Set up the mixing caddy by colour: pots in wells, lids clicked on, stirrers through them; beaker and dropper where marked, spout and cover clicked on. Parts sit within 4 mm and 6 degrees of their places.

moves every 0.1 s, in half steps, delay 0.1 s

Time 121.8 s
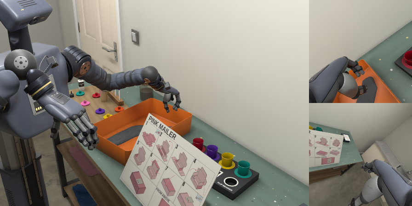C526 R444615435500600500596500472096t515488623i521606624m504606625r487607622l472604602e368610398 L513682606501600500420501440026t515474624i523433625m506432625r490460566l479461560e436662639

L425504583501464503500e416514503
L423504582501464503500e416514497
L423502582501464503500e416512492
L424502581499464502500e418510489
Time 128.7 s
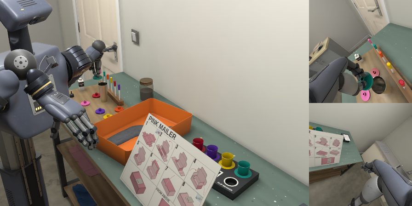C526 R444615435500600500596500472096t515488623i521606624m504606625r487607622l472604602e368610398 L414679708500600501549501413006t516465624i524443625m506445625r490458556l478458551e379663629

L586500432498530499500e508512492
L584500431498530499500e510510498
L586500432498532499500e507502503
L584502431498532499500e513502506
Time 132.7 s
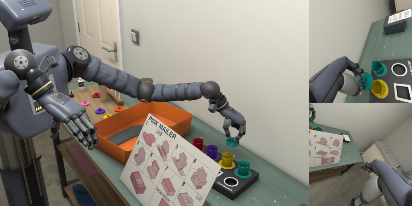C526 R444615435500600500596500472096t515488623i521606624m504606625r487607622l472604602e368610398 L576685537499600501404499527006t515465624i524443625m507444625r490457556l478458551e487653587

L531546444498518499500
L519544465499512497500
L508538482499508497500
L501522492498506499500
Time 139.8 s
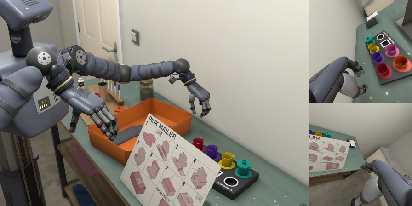C526 R456615444500600500599500483096t515488623i521606624m504606625r487607622l472604602e385610399 L545680588500600500420500560027t515474625i524432625m507432625r490460566l479461560e458651638

B500500517
B500500517
B500500517
B500500516
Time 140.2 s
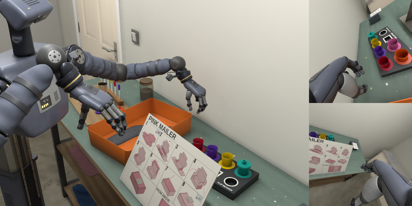C526 R461615449500600500599500489096t515488623i521606624m504606625r487607622l472604602e392610400 L542680597500600500417500556027t515474625i524432625m507432625r490460566l479461560e452651642

B500500515
B500500515
B500500514
B500500513
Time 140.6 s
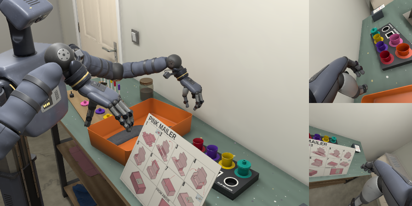C526 R465615453500600500600500494096t515488623i521606624m504606625r487607622l472604602e399610401 L539680605500600500414500552027t515474625i524432625m507432625r490460566l479461560e447651646

B500500511
B500500510
B500500509
B500500507
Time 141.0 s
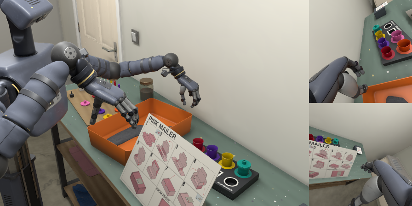C526 R468615457500600500600500497096t515488623i521606624m504606625r487607622l472604602e403610402 L536680611500600500413500548027t515474625i524432625m507432625r490460566l479461560e443651648

B500500505
B500500504
hold
hold
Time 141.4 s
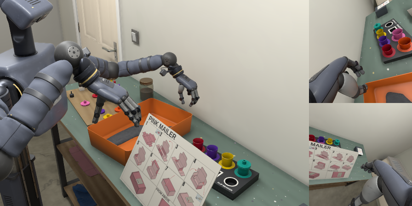C526 R469615458500600500600500499096t515488623i521606624m504606625r487607622l472604602e406610402 L535680614500600500412500547027t515474625i524432625m507432625r490460566l479461560e441651650

hold
L487500520500498500500
L470500544500494500500
L455500565500490500500
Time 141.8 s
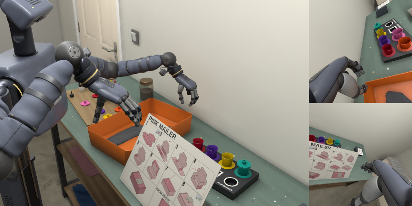C526 R470615458500600500600500499096t515488623i521606624m504606625r487607622l472604602e406610402 L534680616500600500411500546027t515474625i524432625m507432625r490460566l479461560e440650651

L443500578500490500500
L434500583500488500500e420498529
L430502581500486500500e420520514
L428504578499486502500
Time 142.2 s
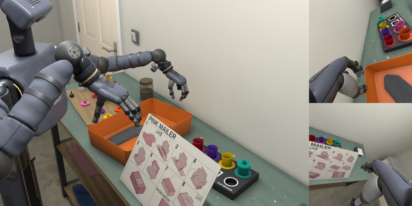C526 R469615459500600500600500499096t515488623i521606624m504606625r487607622l472604602e406610402 L522680632501600500408501539027t515474625i524432625m507432625r490460566l479461560e425648659

L422504575501486503500
L417506573502486501500
L414508570501484503500
L409508565501484503500
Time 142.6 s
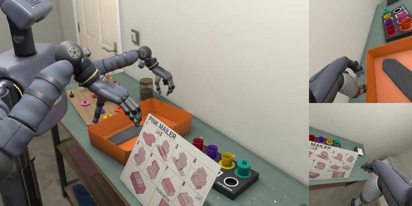C526 R469615458500600500600500499096t515488623i521606624m504606625r487607622l472604602e406610402 L506680648501600500404501529027t515474625i524432625m507432625r490460566l479461560e407655658

R500500500 L407510560499484502500
L405512553499484502500
L404514546501484503500
L402514541501484503500
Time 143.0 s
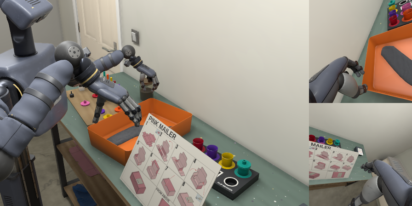C526 R469615459500600500600500499096t515488623i521606624m504606625r487607622l472604602e406610402 L485682662501600500401501517027t515474625i524432625m507432625r490460566l479461560e390661652

L400516535500484500500
L398518530500484500500
L396520525499484502500
L395522521499484502500
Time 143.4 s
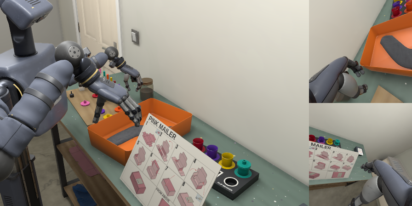C526 R469615459500600500600500499096t515488623i521606624m504606625r487607622l472604602e406610402 L464685670501600500400501505027t515474625i524432625m507432625r490460566l479461560e373665642

L396524514500484500500
L398528511500486500500
L399534507499486502500
L403544502499486502500
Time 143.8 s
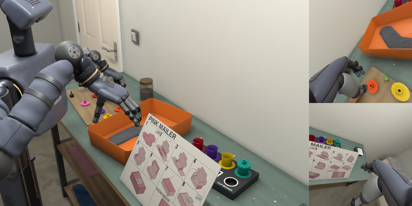C526 R469615459500600500600500499096t515488623i521606624m504606625r487607622l472604602e406610402 L441690673501600500400501493027t515474625i524432625m507432625r490460566l479461560e357667628

L413550500500488500500
L431554499500490500500
L451554498501492503500
L473548497501494503500
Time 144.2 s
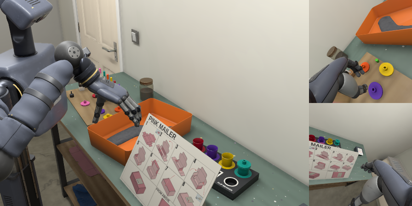C526 R469615458500600500600500499096t515488623i521606624m504606625r487607622l472604602e406610402 L422701673501600500401501483027t515474625i524432625m507432625r490460566l479461560e348668613

L489536500500496500500
L498520499
hold
hold
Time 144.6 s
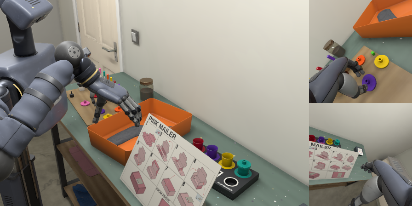C526 R469615459500600500600500499096t515488623i521606624m504606625r487607622l472604602e406610402 L418709673500600500402500480027t515474625i524432625m507432625r490460566l479461560e348669608

hold
hold
L500510500
L500522500
L500528500
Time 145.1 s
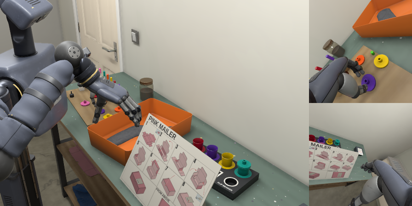C526 R469615459500600500600500499096t515488623i521606624m504606625r487607622l472604602e406610402 L418710673500600500402500480027t515474625i524432625m507432625r490460566l479461560e348670608

L500526500t500495500i500504500m500504500
L500522500t500494500i500505500m500505500
L500516500t500494500
Lt500494500i500505500m500505500
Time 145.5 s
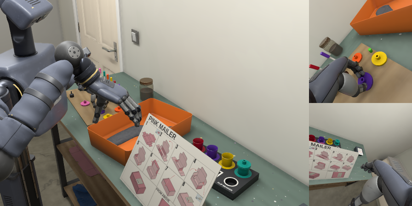C526 R469615459500600500600500499096t515488623i521606624m504606625r487607622l472604602e406610402 L418715673500600500402500480019t515470625i524436625m507436625r490460566l479461560e349671606

Lt500495500i500505500m500505500
Lt500495500i500505500m500505500
Lt500494500i500505500m500503500
Lt500499500i500505500m499500500
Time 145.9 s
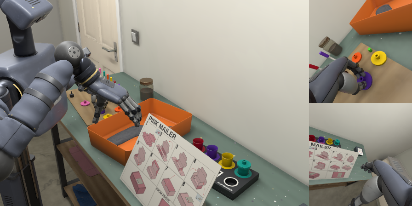C526 R469615459500600500600500499096t515488623i521606624m504606625r487607622l472604602e406610402 L418716673500600500402500480010t515466625i524441625m507440626r490460566l479461560e349671606

Lt500497499i500502500m500502499
Lt500492497i499503499m499505498l500499499
Lt501486495i498504498m500507497r500500497l501500497
Lt501487496
